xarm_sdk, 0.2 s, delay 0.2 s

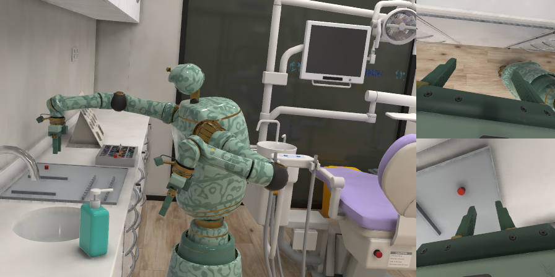R 661 -283 85, -1 0 -100, -26 -97 0, 38. L 305 445 81, 32 -12 -94, -34 -94 0, 110. Base. Camera 622 1843 600, -29 -94 -19, -96 28 9
right.set_servo_cartesian([660.8, -283.0, 85.4, 179.8, 0.7, -15.0])
right.set_gripper_position(297)
left.set_servo_cartesian([304.8, 444.7, 81.3, -180.0, -19.9, -20.0])
left.set_gripper_position(850)
base.move(0.0, 0.0, 0.0)

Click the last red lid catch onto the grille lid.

right.set_servo_cartesian([660.3, -283.2, 85.8, 179.8, 0.6, -15.0])
left.set_servo_cartesian([304.3, 444.6, 81.5, -180.0, -19.9, -20.0])
base.move(24.5, 4.8, 3.2)
